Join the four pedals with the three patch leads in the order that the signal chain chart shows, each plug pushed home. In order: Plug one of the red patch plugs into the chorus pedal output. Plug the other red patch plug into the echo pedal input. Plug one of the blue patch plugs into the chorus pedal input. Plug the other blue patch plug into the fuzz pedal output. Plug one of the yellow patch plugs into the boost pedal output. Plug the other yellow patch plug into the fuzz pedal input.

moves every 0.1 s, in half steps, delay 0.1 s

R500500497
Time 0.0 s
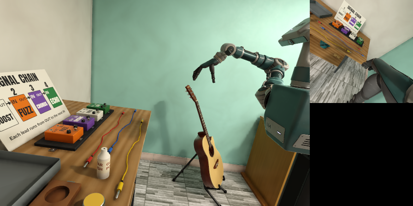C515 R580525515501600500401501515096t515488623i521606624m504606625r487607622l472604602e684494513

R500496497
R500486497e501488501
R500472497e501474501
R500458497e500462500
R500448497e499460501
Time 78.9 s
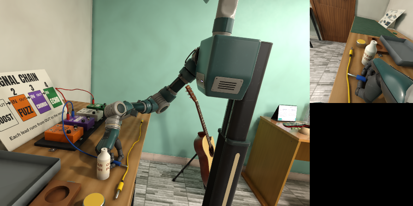C515 R477602391538591483460500408008t518531606i518563607m506544574r491540566l479539559e514562488

R503506500
Rt499498500i499500500
Rt499500499i500498499m500500499
Rt499503498i500496498m500500497r500500498l500500498
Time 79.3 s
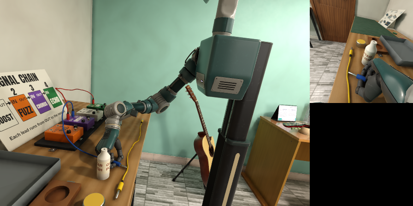C515 R477602391538591483460500408003t519534606i518560608m506544574r491540566l479539559e514563488

Rt500505498i501495498m500500497r500500497
Rm500500497l501500497
Rt500505498i501495498m500500497r500500497
Rm500500497r500500497l501501498
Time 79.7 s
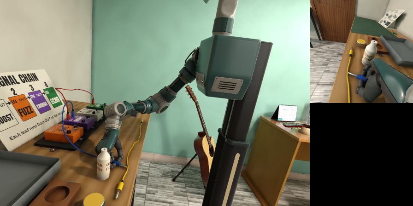C515 R477602391538591483460500408002t518534605i519558607m506544570r491540563l479539556e514563488

Rm500500497r500500497l500500498
hold
Rm500500497r499500497l500500498
Rt500508497i501492497m500500497r499501498
R503500500t501511495i502489495
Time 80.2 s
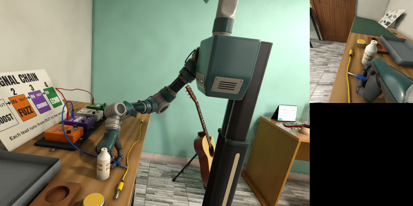C515 R477602391538591483460500408002t518534605i519558607m506544566r491539559l479539554e514563488

R503492500t501512495i502489495m500501498r500501499l500501499
R501478499t501512494i502488494
R497456500t500508496i501492496r500501498l500501499
R493438502502498504500t500505498i501495498l500501499
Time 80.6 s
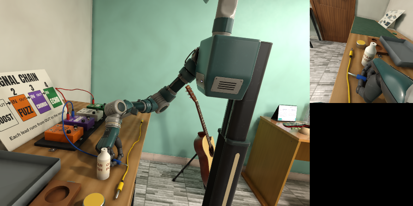C515 R477599391538591483460500408001t518535606i518558607m506545563r490540558l479540552e514562488

R480418506503496511500r500501499
R466402510505496521500r500502499l500501499
R454392515507496528500t501507497i501493497
R446394518508494532500t501506497i501494497
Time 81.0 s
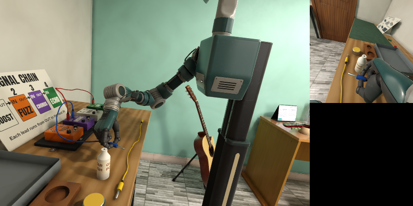C515 R471582393529595486462498407002t518534606i518558608m506545563r490542556l478542551e508557490

R434406524508494535500t501508496i501493496
R423422530510494536500t501506497i501494497
R412440536509492538500i501495498
R404456536510492539500
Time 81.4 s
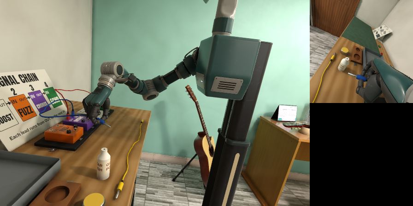C515 R455563399504600493468495406002t518534606i518558607m506545563r490543556l478542551e498546492

R400468538509492541500i501494497
R400476541510492542500t501508497i501493496
R400480541510494542500t501509496i501491495
R401484539510494542500t502510495i502490495
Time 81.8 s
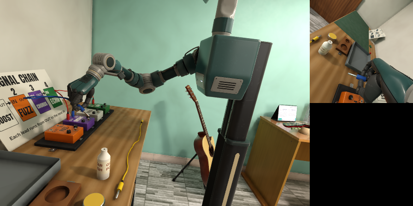C515 R433557408475597499475493403002t518534606i518558608m506545563r490543556l478542551e492538495

R404492536510492545500t501511494i502489494
R408500535512492549500t502513493
R418514530513490553500
R432530524514490559500
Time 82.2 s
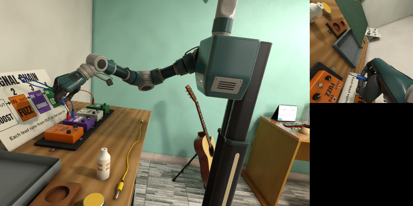C515 R411555417445583504483494402001t518535606i518557607m506545563r490543556l478542551e491534498

R451544515512490558500i502489493
R470550505512490555500
R484550499512492546500
R491542498508494535500
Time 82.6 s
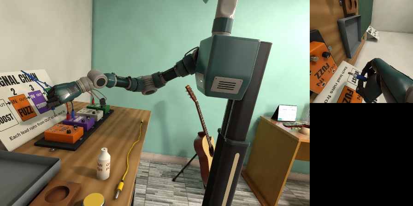C515 R400562420419558506491497400001t518535606i518557607m506545563r490543556l478542551e496540499

R496528496505496524500t501510495i502490495
R499516499503498514500t501506497i501494497m500500499r499501500
R500506497502498507500t501505498i501495498
hold
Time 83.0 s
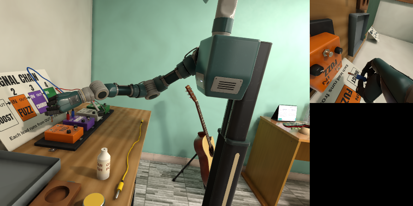C515 R398568420409541505494500400002t518534606i518558607m506545562r490543556l478542551e500546498

hold
hold
hold
R504498498
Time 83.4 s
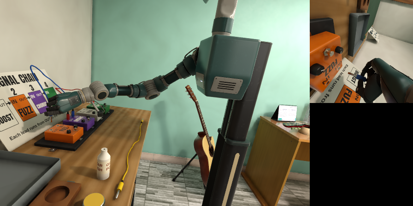C515 R398568420409541505495500400002t518534606i519558608m506545562r490543556l478542551e500547498

hold
R503498497
hold
hold
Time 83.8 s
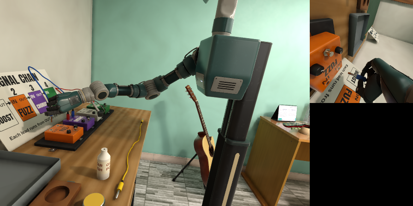C515 R398568420409541505495500400002t518534606i519558608m506545562r490543556l478542551e500547498

hold
R503512497
R503526497
R503532497
R503526497
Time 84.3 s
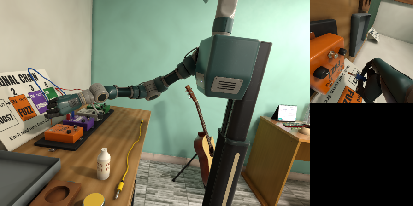C515 R398570419409541505495500400002t518534606i519558608m506545562r490543556l478542551e500547498

R503518497
R503508497
hold
hold
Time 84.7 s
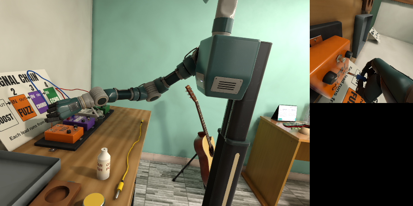C515 R398575419409541505495500400002t518534606i519558608m506545562r490543556l478542551e501549496

R500506500
R500512500
R501516499
R503514497
R504510498
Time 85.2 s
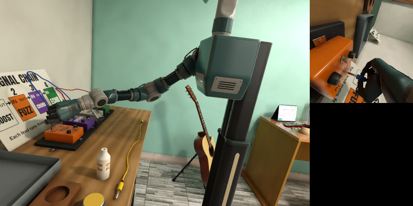C515 R397576419409541505495500400002t518534606i519558608m506545562r490543556l478542551e501549496

R503504500
hold
hold
hold
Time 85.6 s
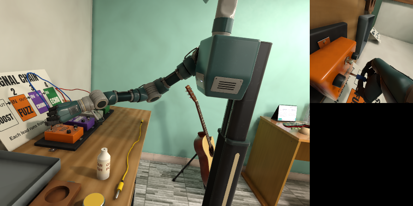C515 R397578420409541505495500400002t519534606i519558608m506545562r490543556l478542551e502550496

R506506500
R507514501
R506520500
R504520498t500504498i501496497
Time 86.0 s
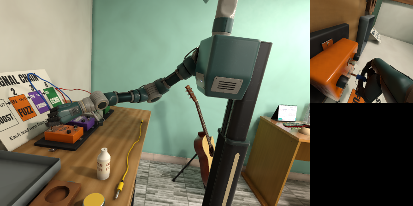C515 R398580420409540505495500400002t518534606i518558608m506545562r490543556l478542551e502550496

R503514500t500501499i500498499
R501500499t501499500i500501500
Rt501498500i500501500
Rt501497500i500502500
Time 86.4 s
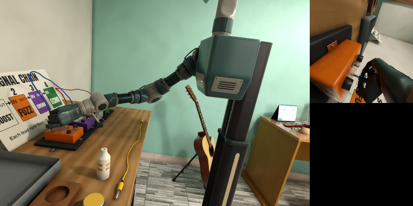C515 R398581420409541505495500400003t518534606i518559608m506545562r490543556l478542551e503551495

Rt500497500i500502500
Rt500496501i499506500m500499502r500499501l500499501
Rt499497501m500499506r500500503
Rm500500507r500499504l501498505
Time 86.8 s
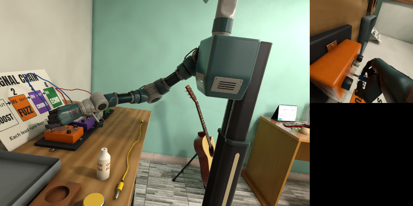C515 R398581420409541505494500400009t519529606i518563608m506544563r490543556l478541551e503551495

Rt499500500m500500506r501497505l501499503
R503496497m500500506r500498506l501499506
R503484497
R501472499t500502500i500497500m500500503r500500504l500499504
